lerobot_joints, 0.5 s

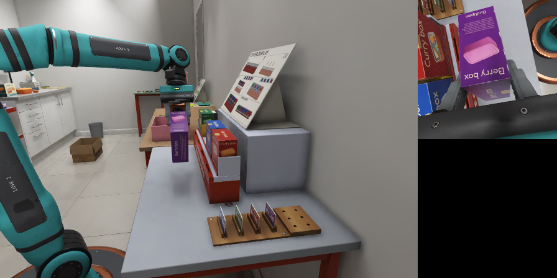R joints -44 -15 109 -24 100 -60, 403 205 229, 10 -47 -88, -98 -22 1, 53. Camera 563 -544 399, -8 95 -29, 100 7 -2
{"j1.pos": -44.1, "j2.pos": -14.6, "j3.pos": 109.3, "j4.pos": -24.4, "j5.pos": 100.4, "j6.pos": -59.7, "grip.pos": 48}

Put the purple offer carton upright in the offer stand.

{"j1.pos": -30.8, "j2.pos": -12.7, "j3.pos": 97.0, "j4.pos": 8.2, "j5.pos": 93.2, "j6.pos": -71.2, "grip.pos": 40}
